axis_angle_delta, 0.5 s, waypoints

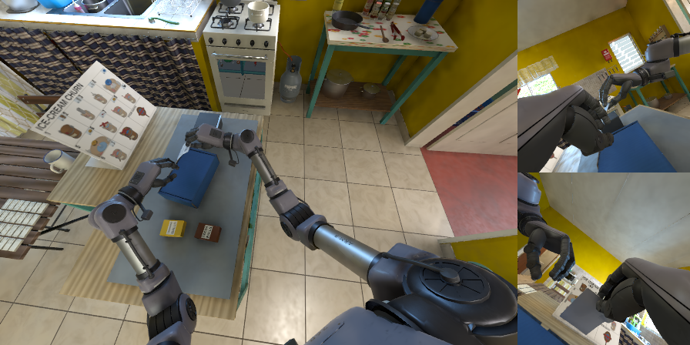R 696 -17 195, 51 68 -53, 31 43 85, 0, tips 15 42 123, 21 53 124, 5 52 125, -11 48 121, -29 50 110. L 625 78 179, 30 -56 -78, -57 55 -61, 14, tips 15 -32 124, 22 -62 125, 5 -61 125, -12 -62 122, -31 -62 110. Base. Camera 215 -33 725, 41 -24 -88, -51 -86 0

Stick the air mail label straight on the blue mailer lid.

right position: 0.1 0.0 0.0; thumb: 0.1 1.0 -0.4; index: -0.1 -0.5 -0.2; middle: 0.0 -0.4 -0.2; ring: 0.0 0.0 0.0; little: 0.0 0.1 0.0
left position: 0.1 0.0 0.0; rotation: -0.59 -0.79 0.16 0.1; gripper: 1.4; thumb: 0.0 0.0 0.0; index: 0.0 0.0 0.0; middle: 0.0 0.0 0.0; ring: 0.0 -0.1 0.0; little: 0.0 -0.1 0.0
base: -2.6 13.0 -7.8
